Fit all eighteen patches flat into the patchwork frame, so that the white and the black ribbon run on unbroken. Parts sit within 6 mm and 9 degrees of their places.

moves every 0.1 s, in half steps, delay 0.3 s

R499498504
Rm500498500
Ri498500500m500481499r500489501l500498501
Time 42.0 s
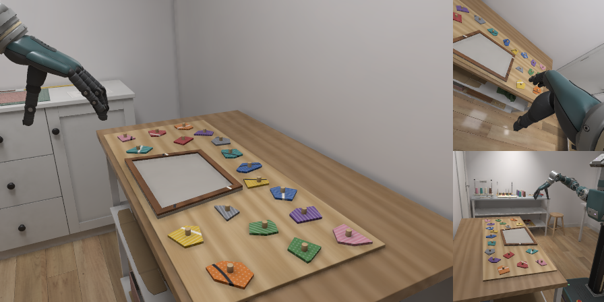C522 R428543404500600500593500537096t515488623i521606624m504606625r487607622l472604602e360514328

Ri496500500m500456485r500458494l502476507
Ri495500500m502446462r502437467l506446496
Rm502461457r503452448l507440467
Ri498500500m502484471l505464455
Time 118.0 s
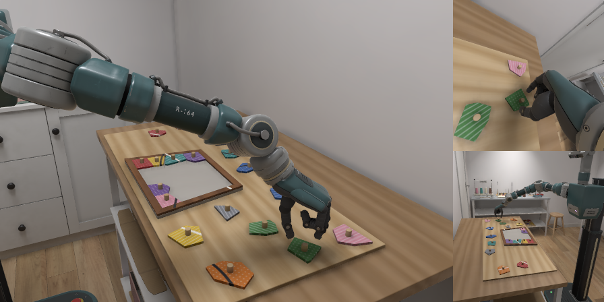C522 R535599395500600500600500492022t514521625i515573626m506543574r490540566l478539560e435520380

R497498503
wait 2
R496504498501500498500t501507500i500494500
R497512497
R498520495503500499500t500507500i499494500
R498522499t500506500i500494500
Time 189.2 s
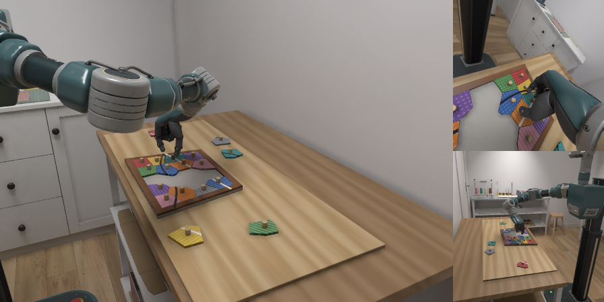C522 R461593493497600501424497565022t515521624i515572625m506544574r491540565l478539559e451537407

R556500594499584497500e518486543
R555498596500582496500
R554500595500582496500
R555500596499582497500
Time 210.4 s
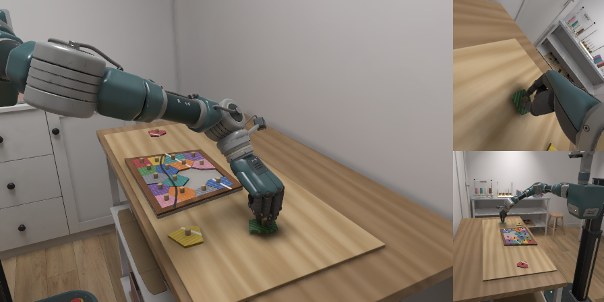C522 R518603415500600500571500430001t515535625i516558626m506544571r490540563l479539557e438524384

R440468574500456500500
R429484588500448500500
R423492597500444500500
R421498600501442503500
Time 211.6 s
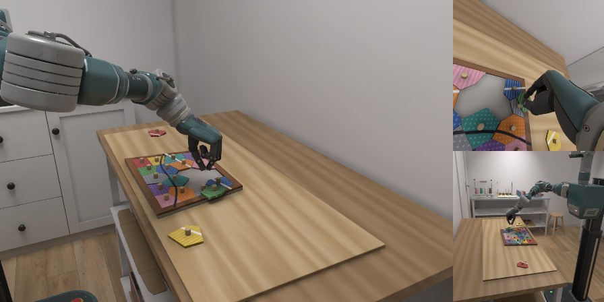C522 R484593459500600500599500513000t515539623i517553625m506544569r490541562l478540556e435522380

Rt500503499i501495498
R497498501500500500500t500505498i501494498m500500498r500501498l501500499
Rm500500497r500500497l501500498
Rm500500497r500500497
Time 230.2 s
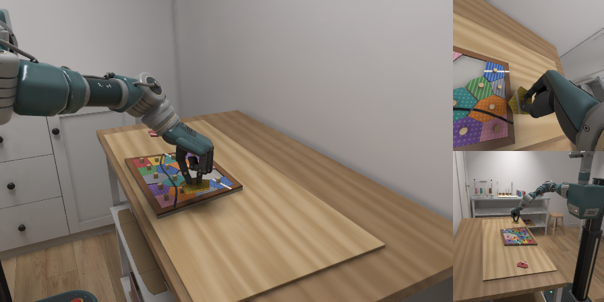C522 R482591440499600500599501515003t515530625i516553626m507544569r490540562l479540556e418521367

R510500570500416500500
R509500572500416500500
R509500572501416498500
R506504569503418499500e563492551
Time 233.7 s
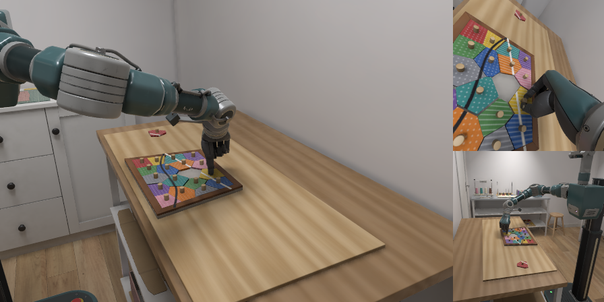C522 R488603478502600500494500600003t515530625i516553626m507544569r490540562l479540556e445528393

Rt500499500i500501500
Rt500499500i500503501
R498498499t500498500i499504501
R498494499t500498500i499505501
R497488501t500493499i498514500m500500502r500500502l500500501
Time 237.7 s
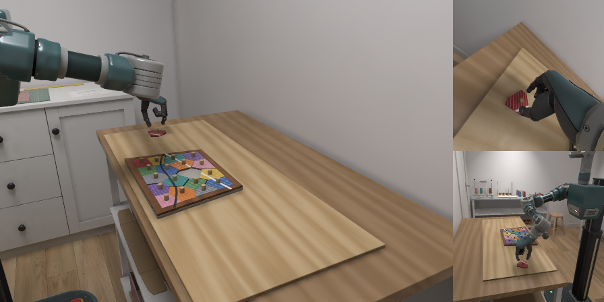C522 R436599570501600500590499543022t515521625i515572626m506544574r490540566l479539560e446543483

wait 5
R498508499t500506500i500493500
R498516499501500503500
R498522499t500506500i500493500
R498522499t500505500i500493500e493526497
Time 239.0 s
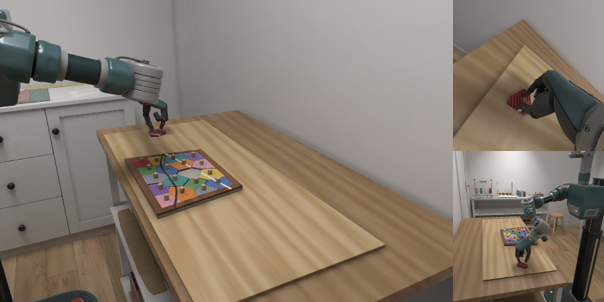C522 R437604570499600501590501543009t515529625i515562626m506544574r490540566l479539560e445546482

Rt500502499i500496499
Rt500505498i500494497m500500499r500500498l500500499
Rm501500497r500500497l500500498
Ri501496499l500500497
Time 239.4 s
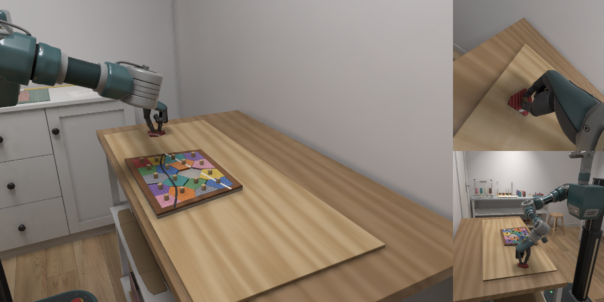C522 R437605570499600501590500543003t515533625i516556627m506544574r490540566l479539560e444549482

Rt501504499m500500497r500500498
hold
R498494499
R500484500m500500499r500501499l500501499
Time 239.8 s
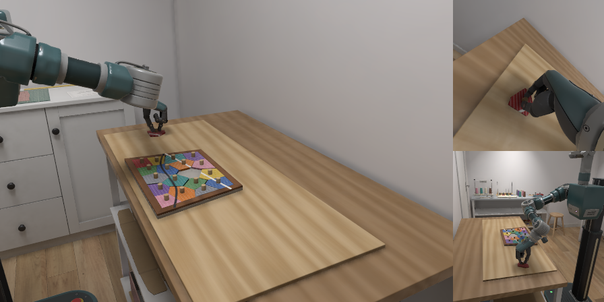C522 R437605570499600501590500543002t515533624i516556626m507544571r490540563l479539557e444549482

R502470496500498500500
R502458490500494500500
R508450473500480500500
R516448455500464500500
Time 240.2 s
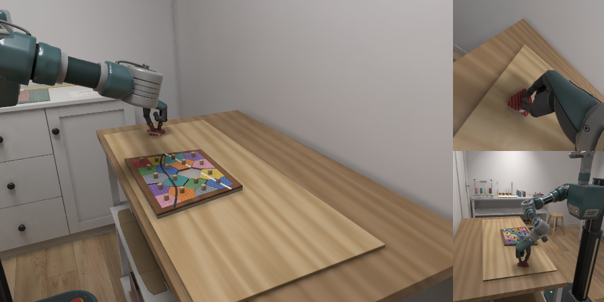C522 R437602570499600501590500544002t515533624i516556626m506544570r490541562l479540556e445548481

R526458433500446500500
R530470419500432500500e552464372
R534484410500424500500e543462357
R536494407499420502500
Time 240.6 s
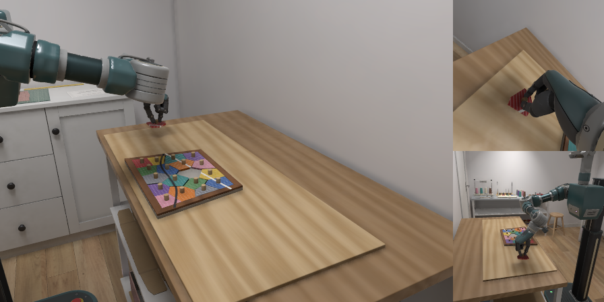C522 R439594564499600501581500558002t515533624i516556626m506544569r490541562l479540556e450544474

R537500405499418502500
R534502406499420502500
R534500412500424500500
R533502418500428500500
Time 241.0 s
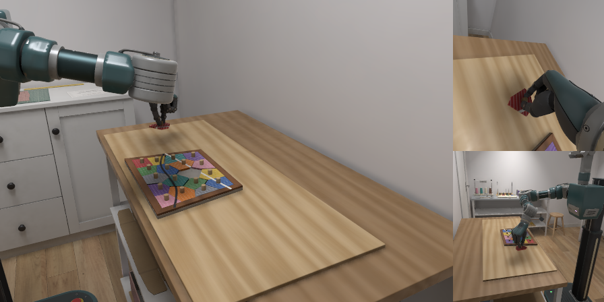C522 R447591543499600500534501594002t515533624i516556626m506544569r490541562l479540556e459535441

R532502420499430502500
R530502419499430502500
R531500417499426502500
R534500412500422500500
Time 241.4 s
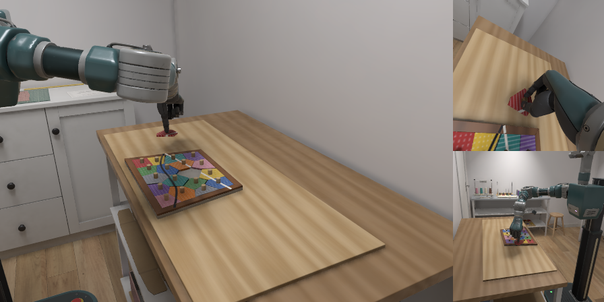C522 R454591526500600500485500599002t515533624i516556626m506544569r490541562l479540556e458531423

R535500408499418502500
R537500405499416502500
R535502404499416502500
R533504408500420500500e505494509
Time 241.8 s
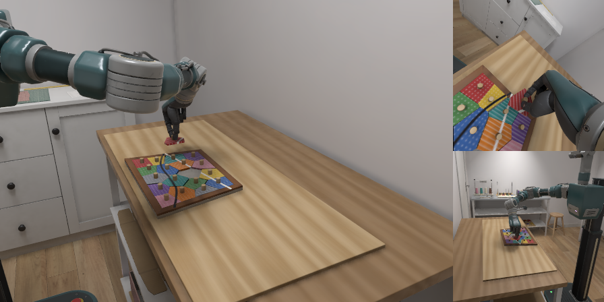C522 R460591511500600500443500582002t515533624i516556626m506544569r490541562l479540556e456533416

R533508414498424499500
R530514426496432498500e505492513
R522524437496444500500e506494516
R514532454496460500500
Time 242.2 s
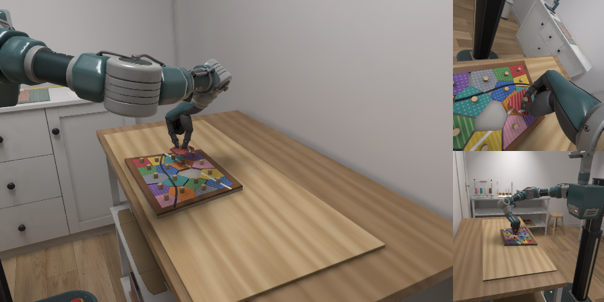C522 R467591492500600502408499540002t515533624i516556626m506544569r490541562l479540556e455534415

R510534469498474499500
R503528484498486499500
R501518494
hold
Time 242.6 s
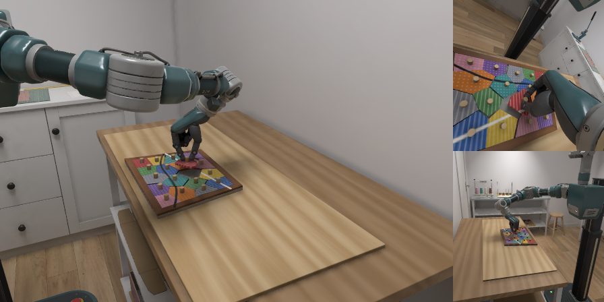C522 R472596481499600500400499506002t515533624i516556626m506544569r490541562l479540556e456532417

R497502501
hold
hold
hold
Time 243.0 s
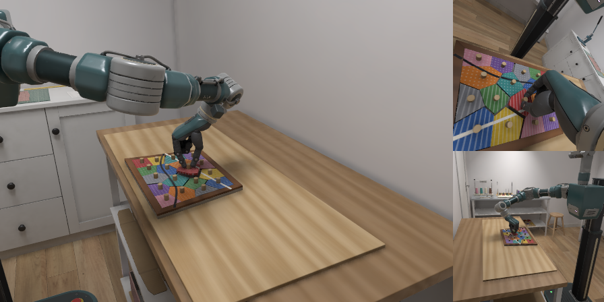C522 R473600479500600500400500502002t515533624i516556626m506544569r490541562l479540556e456534417

R497500501
R499502502502504501500
R501504503503508503500
R502506501
R500506500
R497506501
R497506501
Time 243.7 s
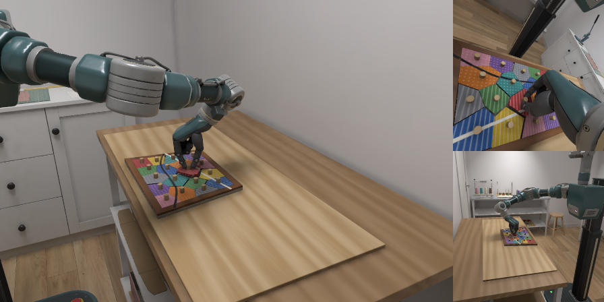C522 R473601480498600501400498506002t515533624i516556626m506544569r490541562l479540556e456535417

R497506501
R497504501
R496502500
R496502500
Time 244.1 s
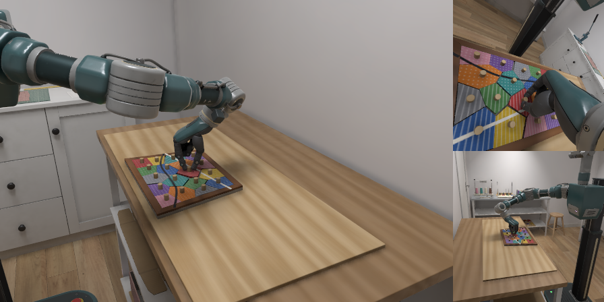C522 R473602480498600501400498506002t515533624i516556626m506544569r490541562l479540556e456536417

hold
hold
hold
Rt500502500i500497499
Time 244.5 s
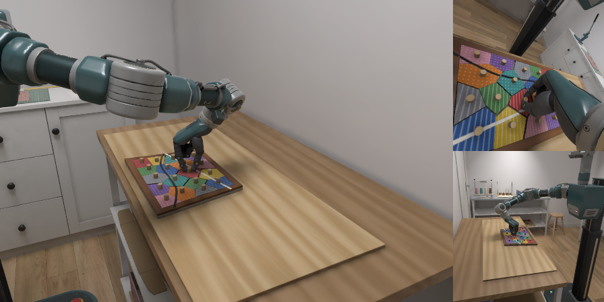C522 R473603480498600501400498506002t515533624i516556626m506544569r490541562l479540556e455536417

R497500501t500501500i500499500
Rt500499500i500501500
Rt500499500i500502500
R497498501t500498500i500502500
R497494501t500497500i500503500
R497488501t500494500i499509500m500500501r500500501l500500501
R497480501t500489499i499513499m500500502r500500502l500500502
R497466501t500491500i499512499m500500502
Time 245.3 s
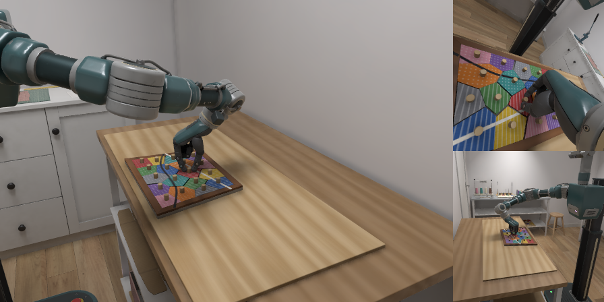C522 R473603480498600501400498506006t515531625i516558626m506544569r490541562l479540556e455536417

R498450499501502498500t500495500m500500502r500500502
R501430494501506498500t501500500i500502500m500500502l500499501e499468482
R505418485500514500500t500501500m500500502r500500502e495462472
R514408465500534500500r500499501e487458450
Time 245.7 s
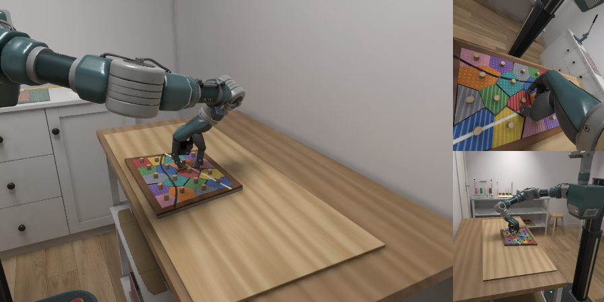C522 R473598480498600501400498506022t515520624i515571625m506544571r490541564l478540558e455534416

R519412443500554500500m500500501l501500501
R526430424498572499500
R528454418498580499500
R532474416498586499500
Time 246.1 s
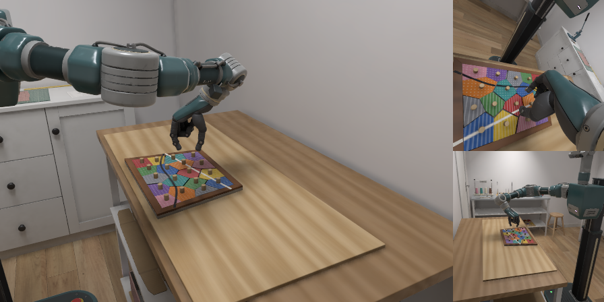C522 R474584476499600502401499517022t515521624i515572626m506544573r491541566l478539559e454528410

R532486416500586500500
R531492413500586500500
R530492415498586499500
R529492417498586499500
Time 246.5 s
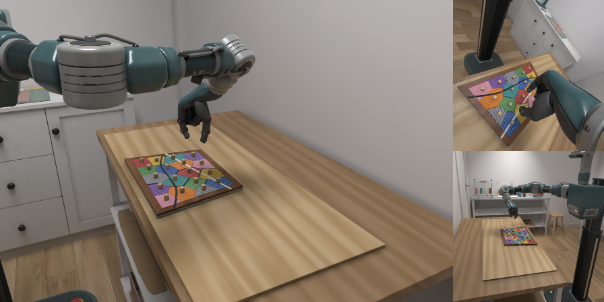C522 R481573458500600501429499570022t515521625i515572626m506544574r491540566l479539559e441524387

R529490421498582499500
R527492427498572499500
R522492437498562499500
R518494451500550500500
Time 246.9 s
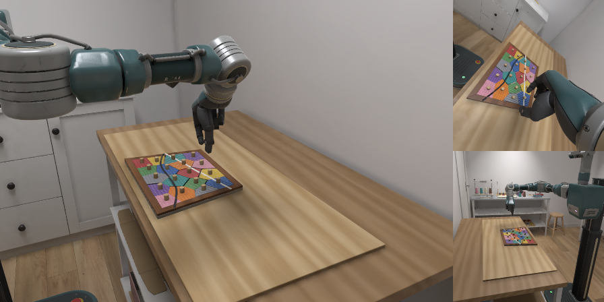C522 R487572443500600501474499596022t515521625i515572626m506544574r491540566l479539559e430522376

R513494462501540498500
R507498475499528497500
R502498486498516499500
R500498496500508500500
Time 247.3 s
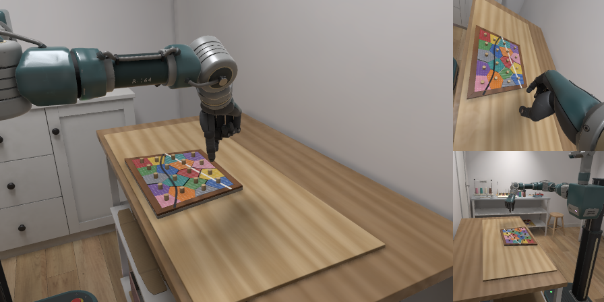C522 R492571429500600500518500598022t515521625i515572626m506544574r491540566l479539559e419521368

R500498500500502500500
R497498501
hold
hold
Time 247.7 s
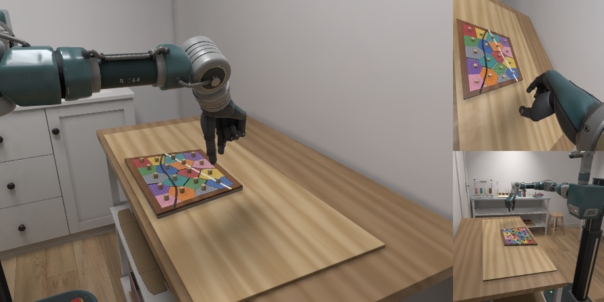C522 R494570426500600500532500595022t515521625i515572626m506544574r491540566l479539559e416520366

hold
hold
R497498503
hold
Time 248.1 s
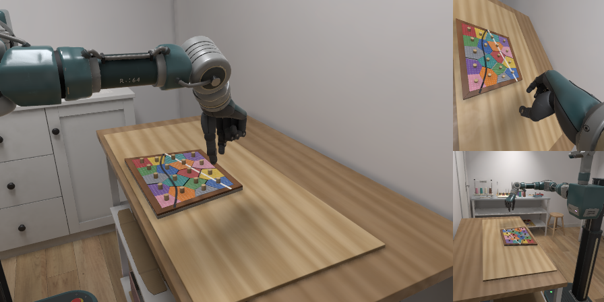C522 R494570425500600500532500595022t515521625i515572626m506544574r491540566l479539559e416520366

hold
hold
hold
hold
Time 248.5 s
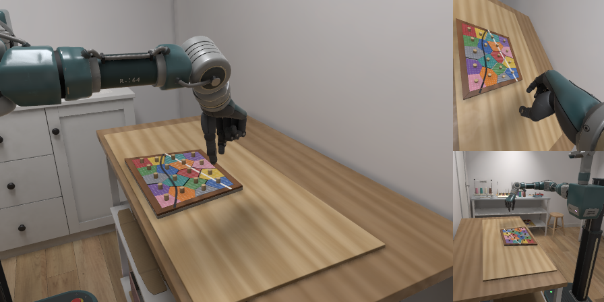C522 R494570426500600500532500595022t515521625i515572626m506544574r491540566l479539559e416520366

done
